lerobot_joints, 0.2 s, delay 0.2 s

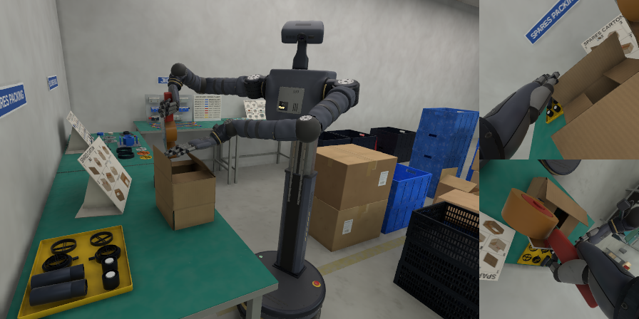R joints 65 82 -53 112 86 -67 -114, 544 -405 453, 87 -21 -44, -23 63 -74, 0, tips 41 63 102, 20 38 75, 5 40 73, -10 38 59, -22 38 54. L joints 70 0 -94 85 14 -60 77, 554 -198 272, 31 -17 -93, -82 45 -36, 29, tips 55 -104 74, 26 -143 97, 4 -153 102, -17 -145 97, -40 -123 85. Torso joints 868. Base. Camera 1267 557 625, -77 -56 -30, -59 80 5
{"right_j1.pos": 65.4, "right_j2.pos": 82.0, "right_j3.pos": -52.7, "right_j4.pos": 112.3, "right_j5.pos": 86.4, "right_j6.pos": -66.6, "right_j7.pos": -114.0, "right_grip.pos": 0, "right_thumb_x.pos": 41.1, "right_thumb_y.pos": 63.4, "right_thumb_z.pos": 102.1, "right_index_x.pos": 20.3, "right_index_y.pos": 38.4, "right_index_z.pos": 75.3, "right_middle_x.pos": 5.4, "right_middle_y.pos": 40.1, "right_middle_z.pos": 73.3, "right_ring_x.pos": -9.9, "right_ring_y.pos": 37.5, "right_ring_z.pos": 58.6, "right_little_x.pos": -22.0, "right_little_y.pos": 37.7, "right_little_z.pos": 54.1, "left_j1.pos": 69.9, "left_j2.pos": -0.5, "left_j3.pos": -94.2, "left_j4.pos": 84.8, "left_j5.pos": 14.2, "left_j6.pos": -60.4, "left_j7.pos": 77.2, "left_grip.pos": 31, "left_thumb_x.pos": 55.5, "left_thumb_y.pos": -103.7, "left_thumb_z.pos": 74.4, "left_index_x.pos": 26.3, "left_index_y.pos": -143.0, "left_index_z.pos": 97.0, "left_middle_x.pos": 4.5, "left_middle_y.pos": -153.1, "left_middle_z.pos": 102.0, "left_ring_x.pos": -17.4, "left_ring_y.pos": -145.0, "left_ring_z.pos": 97.3, "left_little_x.pos": -39.8, "left_little_y.pos": -122.8, "left_little_z.pos": 85.3, "t1.pos": 868.5, "forward.pos": 0.0, "left.pos": 0.0, "turn_left.pos": 0.0}

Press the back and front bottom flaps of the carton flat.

{"right_j1.pos": 62.2, "right_j2.pos": 92.6, "right_j3.pos": -54.0, "right_j4.pos": 116.4, "right_j5.pos": 90.8, "right_j6.pos": -59.9, "right_j7.pos": -124.2, "right_grip.pos": 0, "right_thumb_x.pos": 33.8, "right_thumb_y.pos": 74.0, "right_thumb_z.pos": 96.9, "right_index_x.pos": 20.2, "right_index_y.pos": 42.7, "right_index_z.pos": 52.6, "right_middle_x.pos": 8.8, "right_middle_y.pos": 42.1, "right_middle_z.pos": 53.3, "right_ring_x.pos": -10.0, "right_ring_y.pos": 37.5, "right_ring_z.pos": 59.0, "right_little_x.pos": -21.3, "right_little_y.pos": 37.9, "right_little_z.pos": 54.0, "left_j1.pos": 65.6, "left_j2.pos": -4.8, "left_j3.pos": -92.3, "left_j4.pos": 78.8, "left_j5.pos": 9.1, "left_j6.pos": -57.6, "left_j7.pos": 75.3, "left_grip.pos": 30, "left_thumb_x.pos": 55.5, "left_thumb_y.pos": -103.7, "left_thumb_z.pos": 74.4, "left_index_x.pos": 26.4, "left_index_y.pos": -143.1, "left_index_z.pos": 96.9, "left_middle_x.pos": 4.1, "left_middle_y.pos": -153.2, "left_middle_z.pos": 102.3, "left_ring_x.pos": -17.3, "left_ring_y.pos": -145.1, "left_ring_z.pos": 97.1, "left_little_x.pos": -39.5, "left_little_y.pos": -123.2, "left_little_z.pos": 84.9, "t1.pos": 868.6, "forward.pos": -0.2, "left.pos": 0.0, "turn_left.pos": 0.0}
